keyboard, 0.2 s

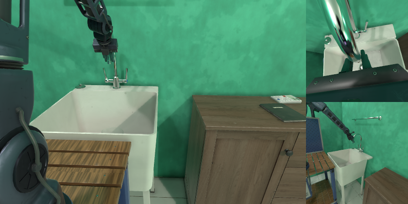R -231 183 969, -3 79 61, 100 0 5, 23. Camera 720, 0 41 91, 100 -1 0

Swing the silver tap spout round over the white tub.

> a6 e1 z29
